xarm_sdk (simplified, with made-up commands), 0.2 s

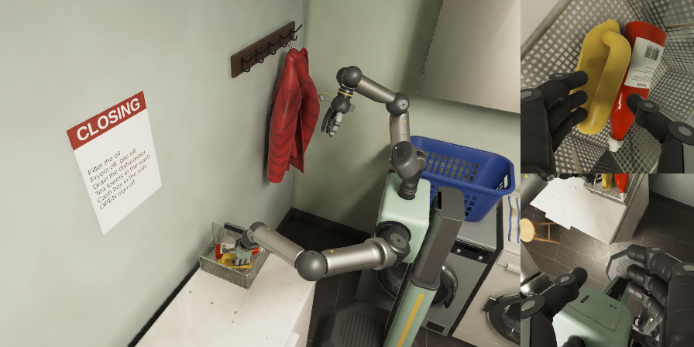R 403 -60 1489, 18 40 -90, 39 -87 -30, 42, tips 0 -31 145, 23 29 146, 0 29 146, -23 29 146. L 692 269 951, 40 -27 -88, 50 -74 45, 42, tips 0 30 145, 23 -29 147, 0 -29 147, -23 -29 147. Camera 188 1278 2244, 29 -75 -59, -93 -37 1
right.set_servo_cartesian([403.3, -60.3, 1488.6, -161.3, -18.0, 18.1])
right.set_gripper_position(283)
right.move_thumb(0.0, -31.0, 144.9)
right.move_index(23.0, 28.8, 146.4)
right.move_middle(0.0, 28.8, 146.4)
right.move_ring(-23.0, 28.8, 146.4)
left.set_servo_cartesian([692.5, 269.3, 950.5, 152.9, -9.2, 38.7])
left.set_gripper_position(281)
left.move_thumb(0.0, 30.2, 145.2)
left.move_index(23.0, -28.7, 146.7)
left.move_middle(0.0, -29.1, 147.0)
left.move_ring(-23.0, -29.5, 147.0)

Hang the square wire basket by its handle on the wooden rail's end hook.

right.set_servo_cartesian([403.3, -60.2, 1488.7, -161.3, -18.0, 18.1])
right.move_thumb(0.0, -30.8, 145.3)
right.move_index(23.0, 28.2, 146.5)
right.move_middle(0.0, 28.2, 146.5)
right.move_ring(-23.0, 28.2, 146.5)
left.set_servo_cartesian([693.9, 286.2, 981.7, 150.6, -8.4, 36.7])
left.set_gripper_position(282)
left.move_thumb(0.0, 30.2, 144.9)
left.move_index(23.0, -28.6, 146.5)
left.move_middle(0.0, -28.7, 146.9)
left.move_ring(-23.0, -28.6, 146.6)
